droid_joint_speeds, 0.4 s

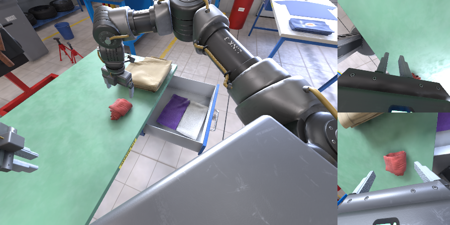R joints 103 9 -106 79 -68 10 33, 617 -59 929, 16 13 -98, -76 -61 -20, 108. L joints 132 35 -120 137 -63 20 -83, 387 241 1000, 0 0 -100, 100 0 0, 28. Torso joints 678. Base. Head -30 54. Camera 114 -36 1364, 51 -30 -81, -50 -87 0

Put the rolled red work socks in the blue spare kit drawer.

[-0.06, -0.15, -0.06, -0.21, -0.06, 0.09, -0.03, 0.02, 0.00, 0.01, -0.01, -0.01, 0.00, 0.00, -0.02, 0.75, 0.000, 0.000, 0.000, 0.000, 0.00, 0.00]
